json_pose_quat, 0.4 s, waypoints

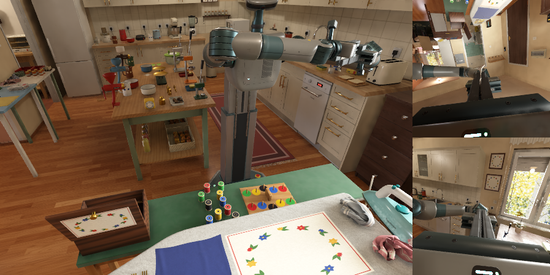R 464 238 1447, -34 94 -1, 94 34 0, 2. L 491 166 1385, 35 -94 -2, 94 35 0, 2. Base. Camera 1242 -607 1633, -82 21 -54, 27 96 -3
{"right": {"position": [0.464, 0.238, 1.447], "rotation": [0.577, -0.409, -0.581, -0.403], "gripper": 0.002}, "left": {"position": [0.491, 0.166, 1.385], "rotation": [0.574, 0.409, 0.587, -0.400], "gripper": 0.002}, "base": [0.000, 0.000, 0.000]}

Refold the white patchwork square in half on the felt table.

{"right": {"position": [0.465, 0.237, 1.456], "rotation": [0.580, -0.406, -0.578, -0.406], "gripper": 0.000}, "left": {"position": [0.491, 0.164, 1.382], "rotation": [0.580, 0.403, 0.580, -0.406], "gripper": 0.003}}
